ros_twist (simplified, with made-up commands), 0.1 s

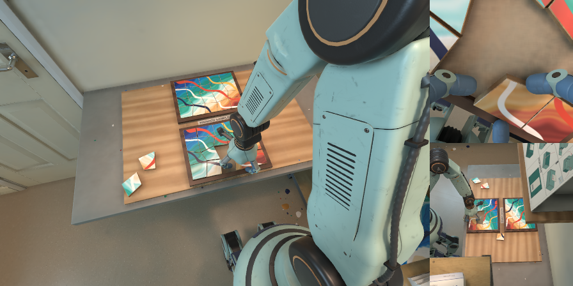R 292 44 34, 0 -1 -100, 9 -100 1, 54, tips 0 -35 138, 31 17 138, -31 17 138. Base. Camera 37 195 685, 47 -11 -87, -23 -97 0

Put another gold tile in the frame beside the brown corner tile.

twist: {linear: {x: 0.000, y: 0.001, z: 0.026}, angular: {x: 0.00, y: 0.00, z: 0.00}}
gripper: {position: 0.060}
thumb: {thumb_x: 0.000, thumb_y: 0.000, thumb_z: 0.000}
index: {index_x: 0.000, index_y: 0.000, index_z: 0.000}
middle: {middle_x: 0.000, middle_y: 0.000, middle_z: 0.000}
cmd_vel: {linear: {x: 0.000, y: 0.000}, angular: {z: 0.00}}
